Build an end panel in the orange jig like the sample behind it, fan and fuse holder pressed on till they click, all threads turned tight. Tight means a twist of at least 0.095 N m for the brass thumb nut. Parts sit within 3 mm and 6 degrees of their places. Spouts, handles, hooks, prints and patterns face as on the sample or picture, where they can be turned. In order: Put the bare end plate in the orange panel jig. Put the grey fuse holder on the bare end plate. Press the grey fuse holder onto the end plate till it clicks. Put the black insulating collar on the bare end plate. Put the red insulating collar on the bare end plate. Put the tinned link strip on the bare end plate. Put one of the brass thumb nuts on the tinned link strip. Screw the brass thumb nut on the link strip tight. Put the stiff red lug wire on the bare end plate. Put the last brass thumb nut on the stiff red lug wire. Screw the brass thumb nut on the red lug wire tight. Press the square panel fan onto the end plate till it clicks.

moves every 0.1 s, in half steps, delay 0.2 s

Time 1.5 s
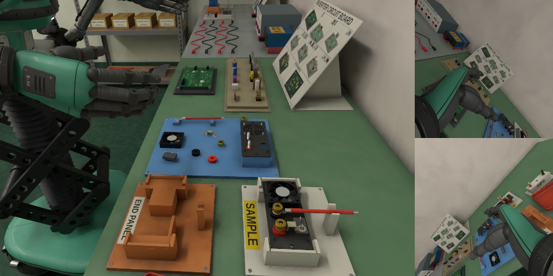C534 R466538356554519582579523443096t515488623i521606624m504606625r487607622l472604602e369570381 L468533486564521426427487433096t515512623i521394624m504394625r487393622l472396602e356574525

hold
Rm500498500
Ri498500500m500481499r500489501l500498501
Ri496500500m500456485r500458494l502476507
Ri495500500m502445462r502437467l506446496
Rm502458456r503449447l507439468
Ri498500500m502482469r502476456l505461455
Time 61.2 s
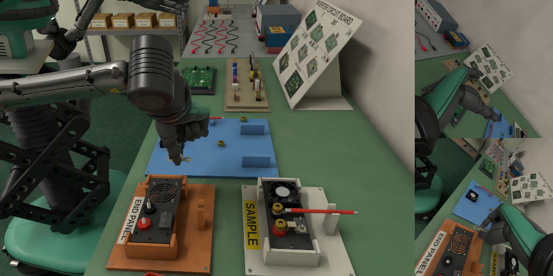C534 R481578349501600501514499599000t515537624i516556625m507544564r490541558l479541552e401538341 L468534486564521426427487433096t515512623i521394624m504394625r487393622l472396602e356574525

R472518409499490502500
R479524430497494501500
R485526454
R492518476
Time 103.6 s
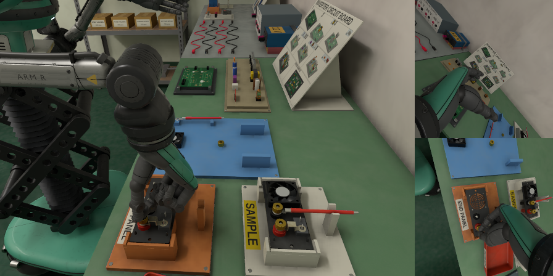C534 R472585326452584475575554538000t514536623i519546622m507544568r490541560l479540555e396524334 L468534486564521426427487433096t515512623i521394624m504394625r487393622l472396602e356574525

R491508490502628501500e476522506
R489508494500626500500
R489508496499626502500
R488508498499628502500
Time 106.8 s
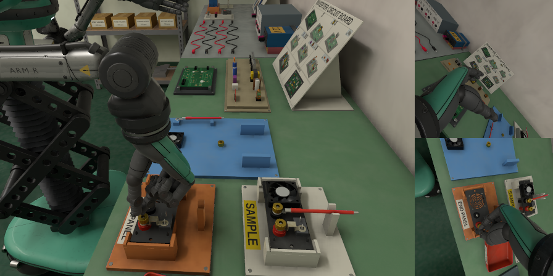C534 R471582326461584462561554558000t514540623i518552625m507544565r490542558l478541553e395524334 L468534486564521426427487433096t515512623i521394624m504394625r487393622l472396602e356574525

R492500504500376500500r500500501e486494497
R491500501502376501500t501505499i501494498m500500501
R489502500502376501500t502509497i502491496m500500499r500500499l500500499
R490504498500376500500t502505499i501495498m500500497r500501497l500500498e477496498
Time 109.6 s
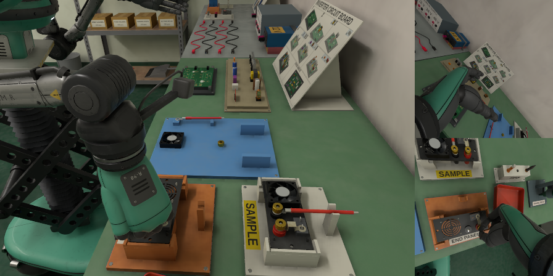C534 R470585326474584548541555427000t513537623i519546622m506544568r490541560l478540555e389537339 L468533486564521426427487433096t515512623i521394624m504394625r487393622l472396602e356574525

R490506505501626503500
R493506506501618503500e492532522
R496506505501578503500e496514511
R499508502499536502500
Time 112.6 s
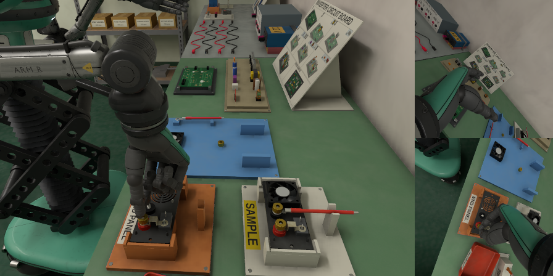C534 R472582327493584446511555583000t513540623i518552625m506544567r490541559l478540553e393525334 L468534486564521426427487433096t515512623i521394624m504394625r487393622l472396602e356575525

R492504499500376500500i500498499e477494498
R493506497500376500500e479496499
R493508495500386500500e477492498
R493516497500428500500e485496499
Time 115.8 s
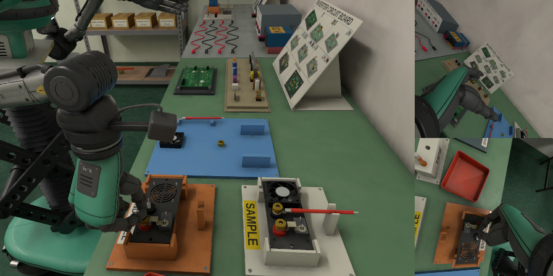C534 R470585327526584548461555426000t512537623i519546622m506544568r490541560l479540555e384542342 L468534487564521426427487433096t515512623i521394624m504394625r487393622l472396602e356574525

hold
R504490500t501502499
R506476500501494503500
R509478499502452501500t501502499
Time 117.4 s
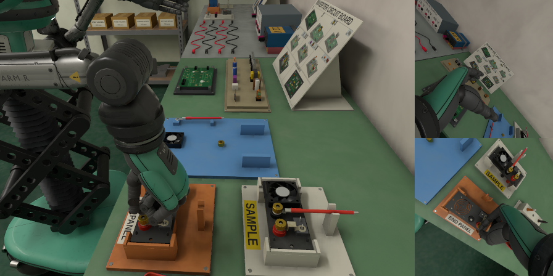C534 R471582326446584489582555518000t513540623i519551625m506544567r490541560l479540554e395526334 L468534486564521426427487433096t515512623i521394624m504394625r487393622l472396602e356575525

R495498509500374500500t501501500i500499500m500500498r500501498l500501498e501488496
R495498507500376500500r500501499l500500499e494494498
R493498506501376498500m500500502r500500501l500500501e488496498
R492500504500376500500e484498498
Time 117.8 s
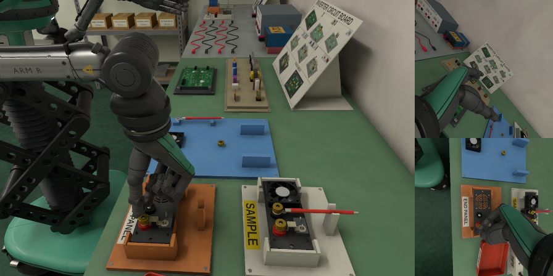C534 R471582326475584452539555574000t513540623i519552625m506544565r490542558l478541553e395524333 L468534486564521426427487433096t515512623i521394624m504394625r487393622l472396602e356574525

R490502503500376500500m500500502r500499502l501500502
R491502501500376500500
R490504498500376500500i500498499e477494498
R491504495499376502500
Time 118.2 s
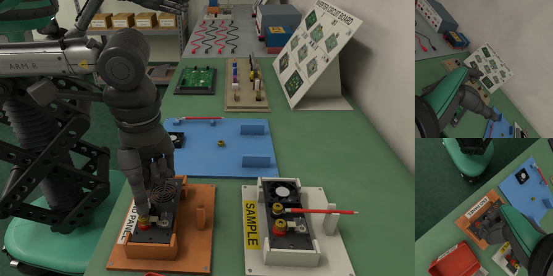C534 R471582327521584450469555578000t513540623i519551625m506544568r490541560l479541555e390524333 L468534486564521426427487433096t515512623i521394624m504394625r487393622l472396602e356574525

R493508495499384502500
R494516498500424500500
R497520503500476500500
R500516504500542500500
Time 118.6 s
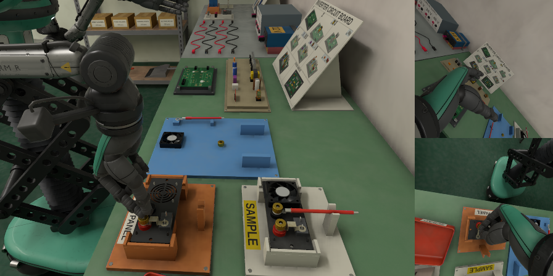C534 R471584327550584477424555535000t513540623i519550625m506544568r490541560l479540555e386523333 L468533486564521426427487433096t515512623i521394624m504394625r487393622l472396602e356574525

R509512505502592501500
R511510504502620501500e532500499
R512508502501628503500i500504502
R510508497502628501500
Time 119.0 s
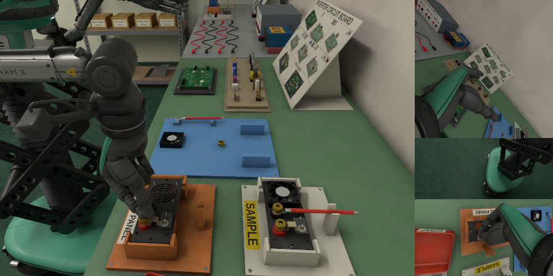C534 R472585328534584457450555567000t513537624i519546623m506544568r490541560l479540555e389524333 L468534487564521426427487433096t515512623i521394624m504394625r487393622l472396602e356574525

R508506495502628501500
R507508494502628501500i500506502
R507508494502628501500t502504499e516502502
R505508491500628500500e506502502
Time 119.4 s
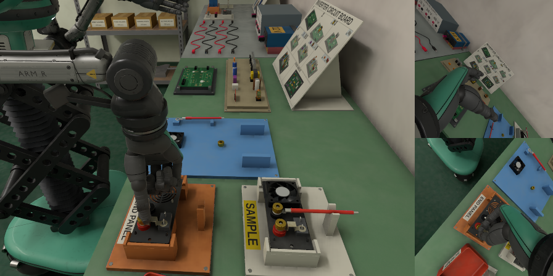C534 R472585327488584447519555582000t512536624i519545623m506544568r490541560l479540555e395524334 L468534487564521426427487433096t515512623i521394624m504394625r487393622l472396602e356574525

R502506490500628500500t501504499e499506502
R500506489501628498500e492514504
R499506491501628498500e488518504
R497506490500628500500i500507502e485518505
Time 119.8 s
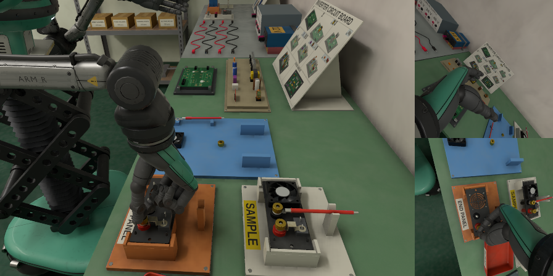C534 R472585326451584475575555538000t512536624i519545623m506544568r490541560l479540555e396525334 L468534486564521426427487433096t515512623i521394624m504394625r487393622l472396602e356575525

R495506490500628500500e483522506
R495506492500628500500e478526509
R493506495500628500500e475528510
R491504495500628500500t501503499e472528511
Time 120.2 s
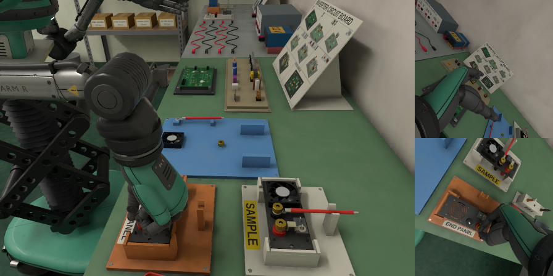C534 R471585326450584522577555467000t512536624i519545622m506544568r490541560l479540555e393529335 L468533486564521426427487433096t515512623i521394624m504394625r487393622l472396602e356574525

R491504497500628500500e472530513
R490506498500628500500e475534516
R491506501500626500500e478536518
R490506503500626500500e483538522
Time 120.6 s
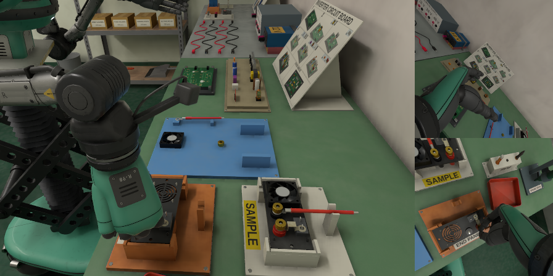C534 R470585326485584553525555420000t512537624i519546622m506544568r490541560l479540555e387535338 L468533487564521426427487433096t515512623i521394624m504394625r487393622l472396602e356574525

R492506505501620503500e490538522
R497504503501580503500i500507503
R500506500499534502500
hold
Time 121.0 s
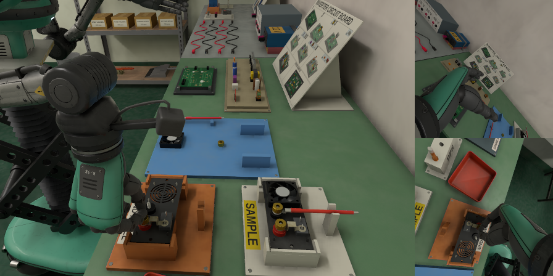C534 R470585327525584549463555425000t512537624i519546622m506544568r490541560l479540555e384542342 L468534487564521426427487433096t515512623i521394624m504394625r487393622l472396602e356575525

hold
R503490499
R504476501499496502500
R508478501495456502500
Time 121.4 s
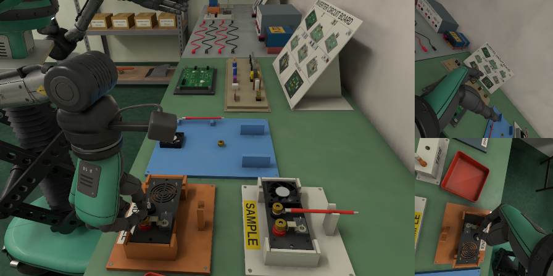C534 R470585327526584548461555426000t512537624i519548623m506544568r490541560l479540555e385542342 L468533487564521426427487433096t515512623i521394624m504394625r487393622l472396602e356575525

R509488499490420503500t501506498i500496498
R504496500490434503500t502510497i500491497m500500498r500501498l500500499
R500498500496472500500m500500497r500501497l500500498
R500500500t502504499i500496499
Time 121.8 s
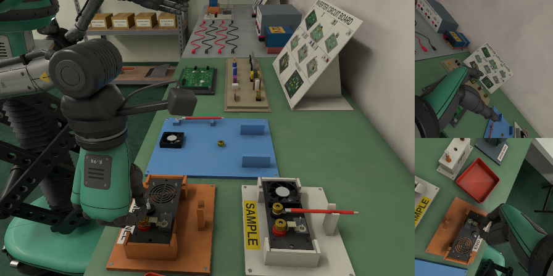C534 R470582327505587550491550414000t513541622i519551624m506544567r490541560l479540555e386538339 L468533486564521426427487433096t515512623i521394624m504394625r487393622l472396602e356575525

R500500500500500500500t501499500i499500500m500501498l500501498
R500500500500492500500m500501500l500500499
R503498499494454500500t501497501i499503501m500500503r500500502l500500501e495482492
R506498500488412498500t501492501i499510501m500499507l501499504
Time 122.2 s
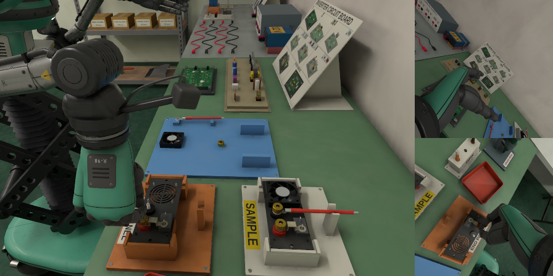C534 R470582327503587550495550413000t513540623i519551625m506545564r490542558l478541552e386537339 L468533486564521426427487433096t515512623i521394624m504394625r487393622l472396602e356575525

R507498503485388494500t501488501i499514501m500499508r500498507l501497505
R507498505484384492500i498512500r500500504l500499505e479484494
R504498506485382488500t500495500i498506500m500500504r499501503l500500504e474488497
R502498505488382487500t501499500r500500502l500500502
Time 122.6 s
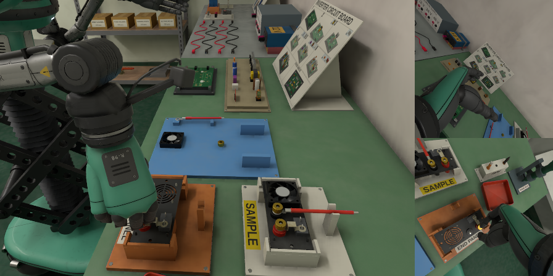C534 R471582327476591534554541427009t514530624i517563626m506544573r490541563l479539557e383533337 L468534486564521426427487433096t515512623i521394624m504394625r487393622l472396602e356574525

R500498504493382485500t501501500m500500501r500499503
R500498504496382483500
R499500504500382483500
R497500503502382484500i499499500e503496499
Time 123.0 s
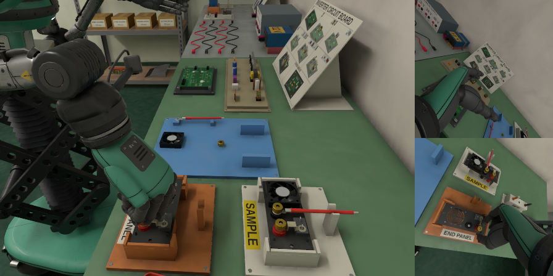C534 R471582327470595504595530490011t514529624i516565626m506544574r490540566l478539559e379533337 L468534486564521426427487433096t515512623i521394624m504394625r487393622l472396602e356575525

R497498503506382485500
R497498501507382486500t500501501
R497500501511382487500
R498498499514382490500
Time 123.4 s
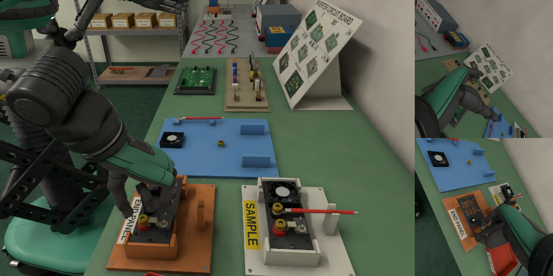C534 R471582327485598488574519565010t514529624i515565626m506544574r490540566l479539559e382532337 L468533486564521426427487433096t515512623i521394624m504394625r487393622l472396602e355574525

R498498499515380493500
R498498499517382496500e590444487
R500498500515394499500
R500498500514408503500e592416498
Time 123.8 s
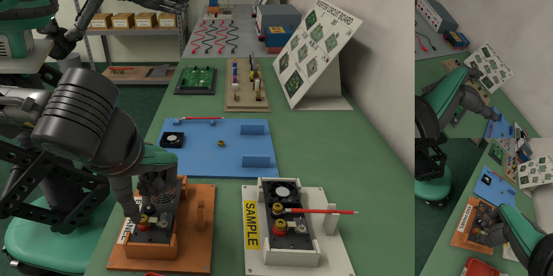C534 R471582327500600493502507600009t515530625i515565626m506544574r490540566l479539559e397525334 L468534486564521426427487433096t515512623i521394624m504394625r487393622l472396602e356574525

R501496498509424503500e588400505
R500496496506456502500
hold
hold
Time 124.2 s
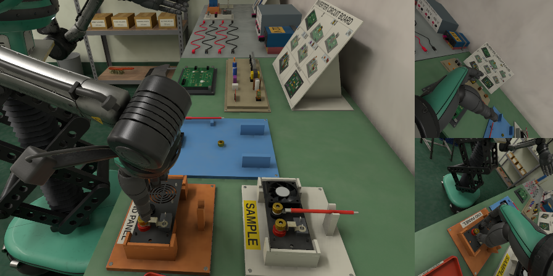C534 R471581327500600500452500588009t515530625i515565626m506544574r490540566l479539559e414508335 L468534486564521426427487433096t515512623i521394624m504394625r487393622l472396602e356574525

hold
hold
hold
Ri500501500
Rt500494501i500509502m499500506
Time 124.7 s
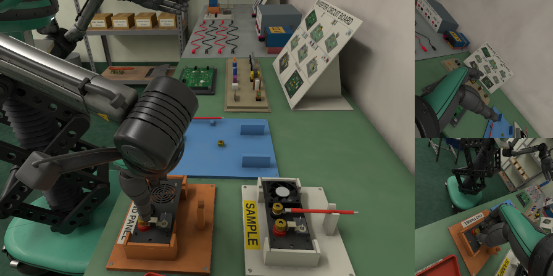C534 R471581327500600501452499588009t515530625i515565626m506544574r490540566l479539559e414508335 L468534486564521426427487433096t515512623i521394624m504394625r487393622l472396602e356574525

Rt500480502i501522502m499504524
Rt500466500i503533499m498528544
Rt501465497i507532496m497552543
Rt501476496i506521496m499555525
Ri505510498m503534506
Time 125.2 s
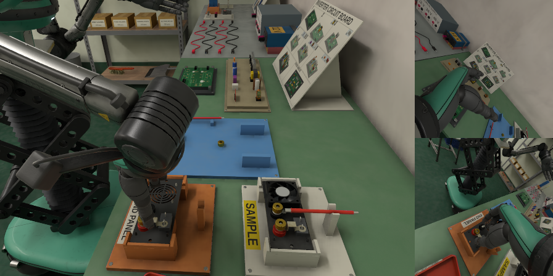C534 R471581327500600501452499588054t514505627i517592627m504557611r490540566l479539559e414508335 L468534486564521426427487433096t515512623i521394624m504394625r487393622l472396602e356574525

Rm503517500
Ri502500500
Rm501504500
Rt500504501i500495501m500500499
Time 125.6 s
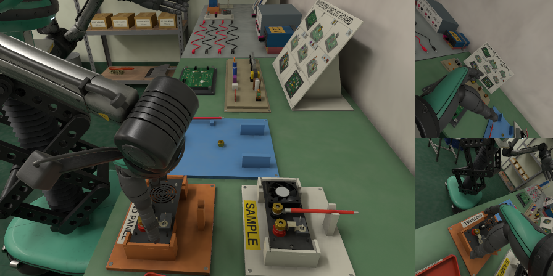C534 R471581327500600501452499588096t515488623i523607624m506604626r490540566l479539559e414508335 L468534486564521426427487433096t515512623i521394624m504394625r487393622l472396602e356574525

Rt500512501i500490501m500494499
Rt500516501i500485501m500488500
Rt500514500i500486500m500487500
Rt500512500i500487500m500487500
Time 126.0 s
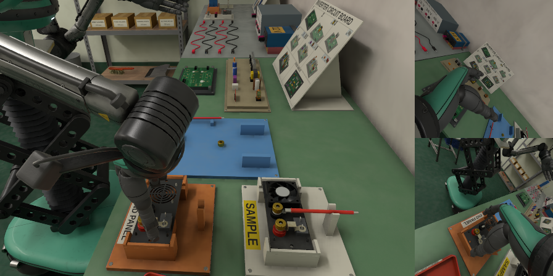C534 R471581327500600501452499588084t515499624i524596625m506600625r490540566l479539559e414508335 L468534486564521426427487433096t515512623i521394624m504394625r487393622l472396602e356574525

Rt499513500i500487500m500488500
Rt500515500i500487500m500488500
Rt500513500i500488500m500488500
Rt500510500i500488500m500488500
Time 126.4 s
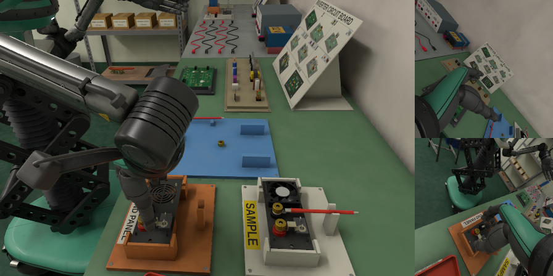C534 R471581327500600501452499588051t515515624i524579625m506584625r490540566l479539559e414508335 L468534486564521426427487433096t515512623i521394624m504394625r487393622l472396602e356574525

Rt500508500i500489500m500488500
Rt500508500i500496500m500488500
Rt500502500i500496500m500495500
Rt500503500m500495500
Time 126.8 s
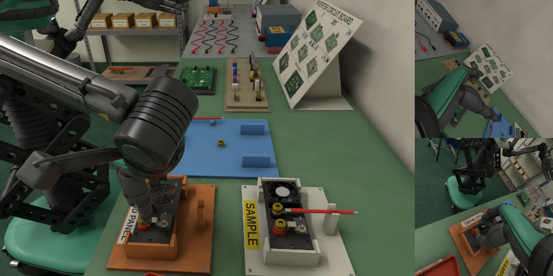C534 R471581327500600501452499588028t515525624i524567625m506570625r490540566l479539559e414508335 L468534486564521426427487433096t515512623i521394624m504394625r487393622l472396602e356574525

Rt500504499i500496499m500498499r500500499
Rt500499500i500499500m500499500r500499500
Rt500503499i500499500m500498499r500500499
Rt501511497i499495499m500495498r500500498l500501498
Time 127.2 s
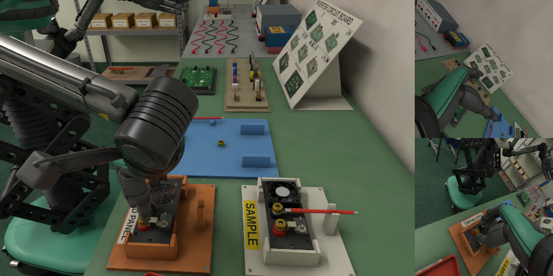C534 R471581327500600501452499588019t515530624i524563625m506564625r490540566l479539559e414508335 L468534486564521426427487433096t515512623i521394624m504394625r487393622l472396602e356574525

Rt500499500i500501500m500501500r500501500l500501500
Rt500504499i500498499m500499500r500500499l501500500
Rt499494502i501503501m500502502r500500501l501500501
Rm500501501
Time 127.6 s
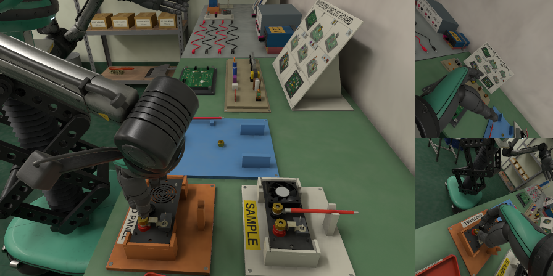C534 R471581327500600501452499588016t515532624i524563625m506563625r490540565l479539559e414508335 L468534486564521426427487433096t515512623i521394624m504394625r487393622l472396602e356574525

Ri500502501
R499500497500496500500
R498500493500492500500
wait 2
R500500500
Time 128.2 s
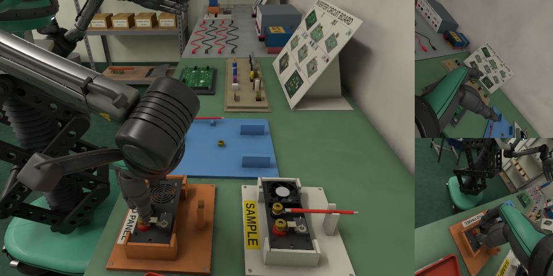C534 R471582326500600501450499586019t515530624i524564625m506564625r490540566l479539559e415506335 L468534486564521426427487433096t515512623i521394624m504394625r487393622l472396602e356574525

hold
hold
R500508500
R503516499
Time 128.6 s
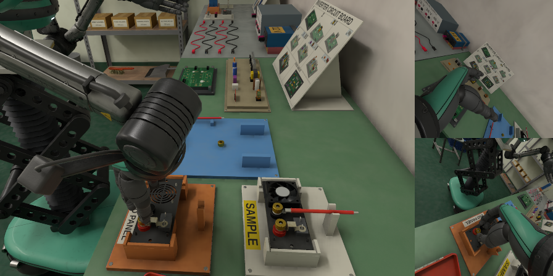C534 R471582326500600501449499586019t515530624i524564625m506564625r490540566l479539559e416505335 L468534486564521426427487433096t515512623i521394624m504394625r487393622l472396602e356574525

R501520498
R503518499
R500516500
R500512500
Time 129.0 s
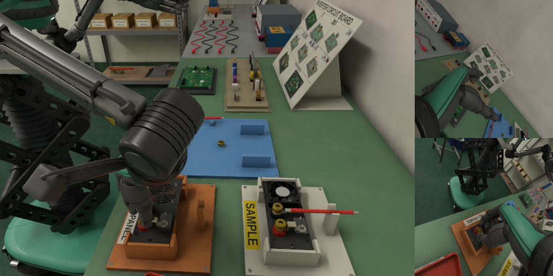C534 R471585326500600501449499586019t515530624i524564625m506564625r490540566l479539559e420502337 L468534486564521426427487433096t515512623i521394624m504394625r487393622l472396602e356574525

R500508500
hold
hold
hold
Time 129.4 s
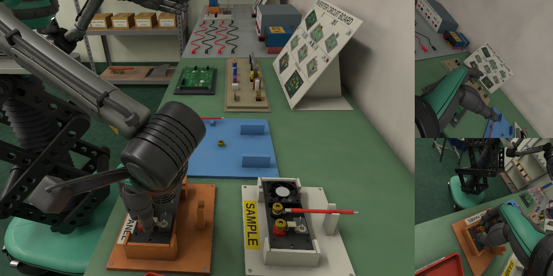C534 R471587326500600501449499586019t515530624i524564625m506564625r490540566l479539559e422502338 L468534486564521426427487433096t515512623i521394624m504394625r487393622l472396602e356574525

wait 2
Rt500506500i500495500m500495500
R499498502
Ri500494500m500495500
Rt500505500i500499500m500495500
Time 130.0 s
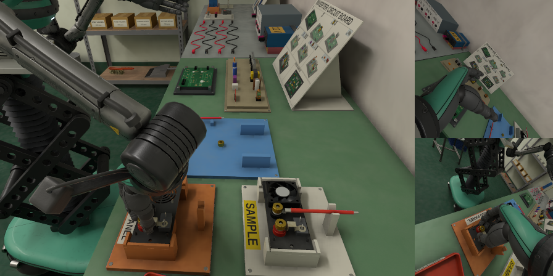C534 R471587326500600501449499586012t515534625i524561626m506561625r490540566l479539559e422502338 L468534486564521426427487433096t515512623i521394624m504394625r487393622l472396602e356574525

R498500499t500500499m500494500
Rt501509497i499494498m500496498
Rt502516494i498490497m500493496r500500497l500500497
hold
Rt501517494m499493496r500500497
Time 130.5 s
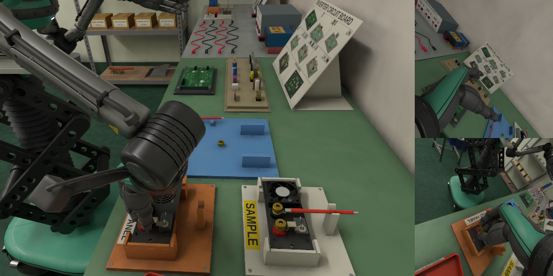C534 R471587326500600501449499586008t515536624i524559625m506558626r490540566l479539559e422502338 L468534486564521426427487433096t515512623i521394624m504394625r487393622l472396602e356574525

Rr500500497l501501498
R499500502l501501498
Ri499491497r500500497l501501498
Rr500500497l500500498
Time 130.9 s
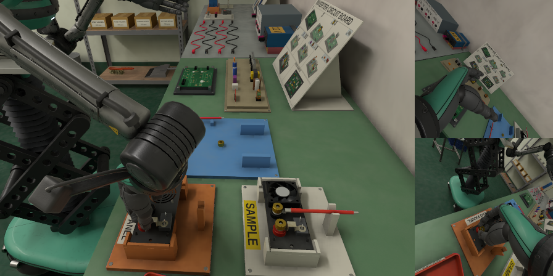C534 R471587326500600501449499586006t515537624i523558626m505557625r490540561l479540555e422502338 L468534486564521426427487433096t515512623i521394624m504394625r487393622l472396602e356574525

R497498501
Ri498492497r500501497l500500498
hold
hold
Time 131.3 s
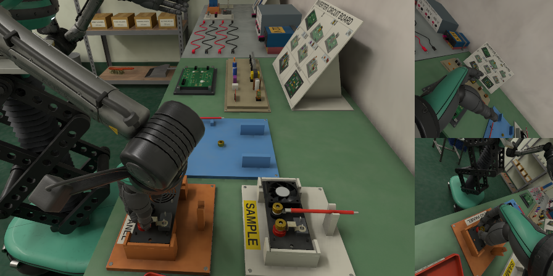C534 R471587326500600501449499586006t515537624i524558625m505557625r490541558l479540553e421502337 L468534486564521426427487433096t515512623i521394624m504394625r487393622l472396602e356574525

Rr499501499l500501499
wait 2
R500500500500514500500t500516494r500502499l500501499
R500500500500530500500
R500500500500538500500
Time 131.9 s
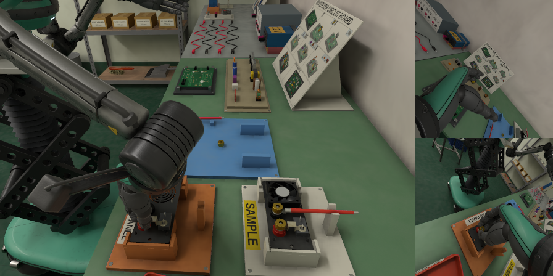C534 R471587326500600501452499588006t515537624i524558625m505557625r490542556l478542551e420503337 L468534486564521426427487433096t515512623i521394624m504394625r487393622l472396602e356574525

R499500502500538500500
R499500502500538500500
R500500500500538500500t504517494i498492497m500492496
R500500500500540500500t505519492i498491496m500490495
